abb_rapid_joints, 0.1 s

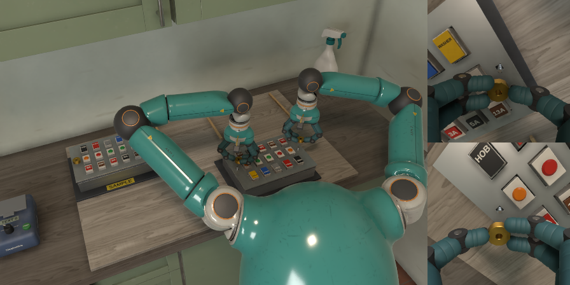R joints 127 52 -62 109 -69 102 -160, 414 -44 1005, 0 1 -100, 35 93 1, 16, tips 0 -18 130, 12 14 130, -12 15 131. L joints 150 82 -88 134 -56 87 157, 338 167 1002, 1 1 -100, 24 97 1, 16, tips 0 18 130, 12 -12 129, -12 -16 130. Torso joints 367. Base. Camera -562 257 1880, 75 -1 -66, -4 -100 -3
T_ROB_R: MoveAbsJ [126.8,51.7,-62.3,109.0,-69.3,102.2,-159.5], vmax, fine, tool0;
T_ROB_R: g_MoveTo 15.7;
T_ROB_R: Set_thumb [0.0,-18.3,129.8];
T_ROB_R: Set_index [11.5,13.6,129.9];
T_ROB_R: Set_middle [-11.5,15.4,130.8];
T_ROB_L: MoveAbsJ [149.6,82.0,-88.3,133.6,-56.2,87.5,156.9], vmax, fine, tool0;
T_ROB_L: g_MoveTo 15.7;
T_ROB_L: Set_thumb [0.0,18.4,129.6];
T_ROB_L: Set_index [11.5,-12.5,129.0];
T_ROB_L: Set_middle [-11.5,-16.4,130.3];
Set_torso [367.3];
Set_base [0.0,0.0,0.0];

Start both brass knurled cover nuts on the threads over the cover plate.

T_ROB_R: MoveAbsJ [126.8,51.6,-62.2,109.1,-69.3,102.2,-159.3], vmax, fine, tool0;
T_ROB_R: g_MoveTo 0.9;
T_ROB_R: Set_thumb [0.0,-13.9,128.3];
T_ROB_R: Set_index [11.5,8.7,127.0];
T_ROB_R: Set_middle [-11.5,7.6,126.9];
T_ROB_L: MoveAbsJ [149.6,82.2,-88.2,133.8,-56.0,87.5,157.0], vmax, fine, tool0;
T_ROB_L: g_MoveTo 0.4;
T_ROB_L: Set_thumb [0.0,13.9,127.8];
T_ROB_L: Set_index [11.5,-11.7,128.3];
T_ROB_L: Set_middle [-11.5,-8.6,125.6];
Set_base [0.0,-0.1,0.0];
